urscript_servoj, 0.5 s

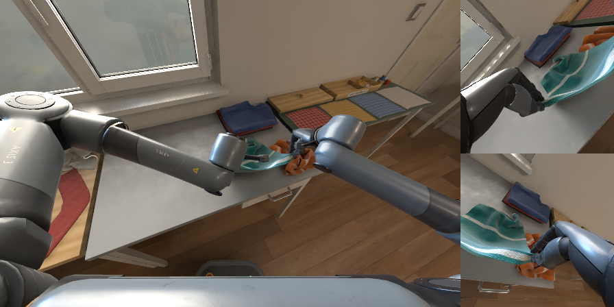R joints 11 72 -22 137 40 -72 55, 502 -241 934, 2 0 -100, 100 6 2, 0, tips 15 40 124, 24 54 126, 6 46 123, -13 48 121. L joints 84 48 -94 133 42 -86 115, 462 -5 920, 2 0 -100, -100 -8 -2, 0, tips 16 -36 125, 24 -50 125, 6 -52 125, -13 -48 121. Torso joints 622. Base. Head 0 50. Camera 127 0 1373, 64 0 -77, 0 -100 0
servoj([0.1895, 1.2616, -0.3862, 2.3993, 0.6971, -1.2551, 0.9574]) # right
rq_move(255) # right
set_thumb([0.015, 0.040, 0.124]) # right
set_index([0.024, 0.054, 0.126]) # right
set_middle([0.006, 0.046, 0.123]) # right
set_ring([-0.013, 0.048, 0.121]) # right
servoj([1.4725, 0.8433, -1.6435, 2.3275, 0.7279, -1.5007, 2.0110]) # left
rq_move(255) # left
set_thumb([0.016, -0.036, 0.125]) # left
set_index([0.024, -0.050, 0.125]) # left
set_middle([0.006, -0.052, 0.125]) # left
set_ring([-0.013, -0.048, 0.121]) # left
set_torso([0.622])
set_base([0.000, 0.000, 0.0000])
set_head([-0.0017, 0.8728])

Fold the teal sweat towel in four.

servoj([0.3178, 1.2520, -0.3561, 2.4073, 0.7715, -1.3241, 0.9509]) # right
set_thumb([0.020, 0.066, 0.111]) # right
set_index([0.022, 0.036, 0.118]) # right
set_middle([0.006, 0.041, 0.120]) # right
servoj([1.5320, 0.9584, -1.5374, 2.3540, 0.8211, -1.5055, 1.9007]) # left
set_thumb([0.021, -0.066, 0.112]) # left
set_index([0.022, -0.034, 0.118]) # left
set_middle([0.006, -0.042, 0.120]) # left
set_ring([-0.012, -0.047, 0.121]) # left
